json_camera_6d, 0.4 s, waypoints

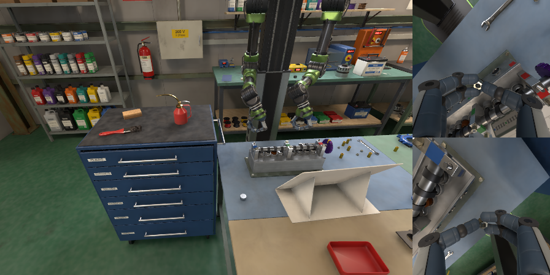R 294 -34 1169, 2 83 56, -76 -35 54, 3, tips 0 -11 129, 12 7 130, -12 11 131. L 563 -48 1186, 3 83 56, 71 37 -59, 1, tips 0 8 127, 12 -12 130, -12 -8 130. Base. Camera 802, -2 -83 -56
{"right": {"position": [0.294, -0.034, 1.169], "rotation": [-0.650, 0.440, -0.620, -0.760, -0.354, 0.545], "gripper": 0.003, "thumb": [0.000, -0.011, 0.129], "index": [0.012, 0.007, 0.130], "middle": [-0.012, 0.011, 0.131]}, "left": {"position": [0.563, -0.048, 1.186], "rotation": [0.700, -0.412, 0.583, 0.713, 0.375, -0.592], "gripper": 0.001, "thumb": [0.000, 0.008, 0.127], "index": [0.012, -0.012, 0.130], "middle": [-0.012, -0.008, 0.130]}, "base": [0.000, 0.000, 0.000]}

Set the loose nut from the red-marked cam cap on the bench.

{"right": {"position": [0.309, 0.028, 1.302], "rotation": [-0.940, 0.202, -0.274, -0.340, -0.518, 0.785], "gripper": 0.000, "thumb": [0.000, -0.007, 0.127], "index": [0.012, 0.005, 0.128], "middle": [-0.012, 0.005, 0.128]}, "left": {"position": [0.522, 0.019, 1.313], "rotation": [0.944, -0.195, 0.267, 0.330, 0.518, -0.789], "gripper": 0.000, "thumb": [0.000, 0.005, 0.125], "index": [0.012, -0.009, 0.129], "middle": [-0.012, -0.005, 0.128]}, "base": [0.000, 0.000, 0.000]}
